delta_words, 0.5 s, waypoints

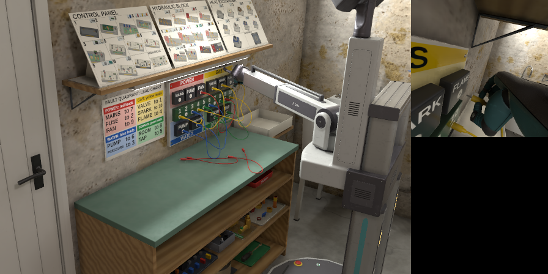R 209 711 2666, -18 84 52, 57 -34 75, 0, tips 18 35 105, 19 58 103, 7 33 75, -8 30 68, -17 31 60. Base. Camera 1027, 1 37 93, 100 -2 0

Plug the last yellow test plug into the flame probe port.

R left 12 up 1 away 7 tipnear 2 cw 1 tipright 3t500501498i501496498m500500503r500501501l501501503 B500500500
